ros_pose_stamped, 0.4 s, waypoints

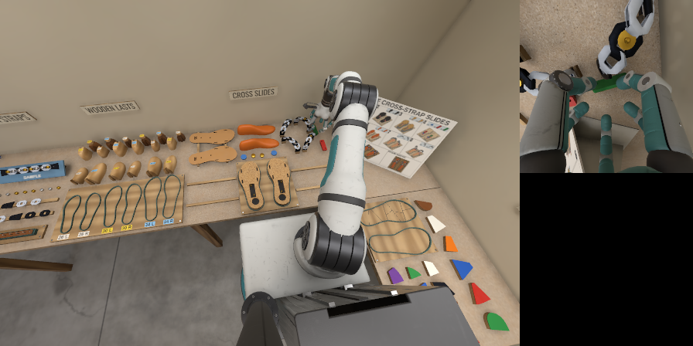R 707 -260 62, 0 0 -100, 31 -95 0, 57, tips 0 -36 146, 35 -11 147, 22 29 146, -22 30 146, -35 -11 146. Base. Camera 10 175 862, 48 -7 -87, -15 -99 0
pose: {position: {x: 0.7072, y: -0.2600, z: 0.0623}, orientation: {x: 0.988, y: 0.154, z: -0.001, w: 0.001}}
gripper: {position: 0.0572}
thumb: {thumb_x: 0.0000, thumb_y: -0.0364, thumb_z: 0.1462}
index: {index_x: 0.0350, index_y: -0.0114, index_z: 0.1465}
middle: {middle_x: 0.0217, middle_y: 0.0294, middle_z: 0.1465}
ring: {ring_x: -0.0217, ring_y: 0.0297, ring_z: 0.1462}
little: {little_x: -0.0348, little_y: -0.0112, little_z: 0.1465}
base: {forward: 0.0000, left: 0.0000, turn_left: 0.000}

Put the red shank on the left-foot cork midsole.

pose: {position: {x: 0.6831, y: -0.2306, z: 0.1150}, orientation: {x: 0.988, y: 0.154, z: 0.000, w: -0.003}}
gripper: {position: 0.0574}
thumb: {thumb_x: 0.0000, thumb_y: -0.0365, thumb_z: 0.1461}
index: {index_x: 0.0353, index_y: -0.0115, index_z: 0.1466}
middle: {middle_x: 0.0215, middle_y: 0.0297, middle_z: 0.1460}
ring: {ring_x: -0.0217, ring_y: 0.0299, ring_z: 0.1461}
little: {little_x: -0.0347, little_y: -0.0112, little_z: 0.1465}
